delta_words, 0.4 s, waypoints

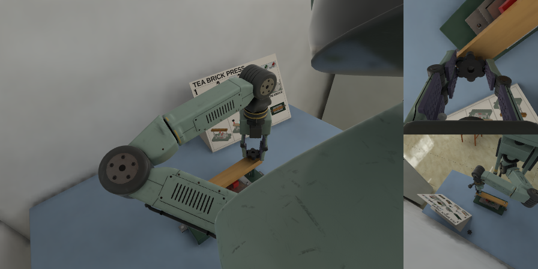R 103 513 484, 0 100 0, -99 0 13, 40. Base. Camera 665, -8 65 75, 99 12 0

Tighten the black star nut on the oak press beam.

R right 1 away 1 cw 52 tipright 1 close 9 B500500500
